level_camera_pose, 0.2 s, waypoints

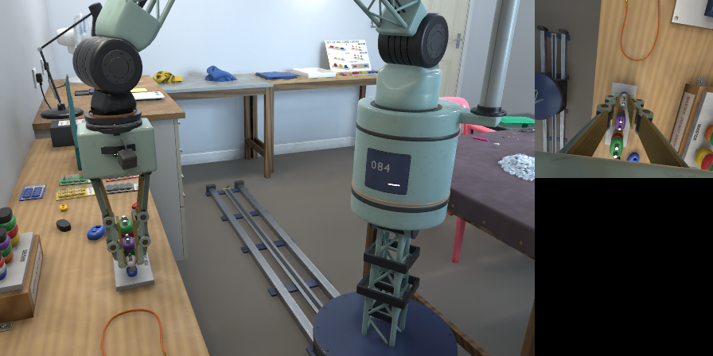R -254 426 738, 0 100 0, -93 0 -36, 20. Base. Camera 485, 0 35 94, 100 0 0
R436606435500600500407500464020 B500500500

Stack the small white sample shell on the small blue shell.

R436609435500600500406500465031
